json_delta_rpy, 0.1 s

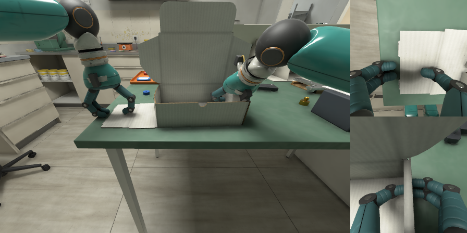R 600 -171 18, 66 4 -75, 5 -100 0, 4, tips 0 -10 128, 12 12 129, -12 12 129. L 533 183 2, 1 -9 -100, 4 -100 9, 45, tips 0 31 130, 12 -30 131, -12 -31 130. Base. Head 0 32. Camera 196 0 201, 85 0 -52, 0 -100 0

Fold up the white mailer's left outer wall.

{"right": {"grip": 0.00}, "left": {"position": {"x": 0.2, "y": -2.4, "z": 0.0}, "grip": 0.36}}
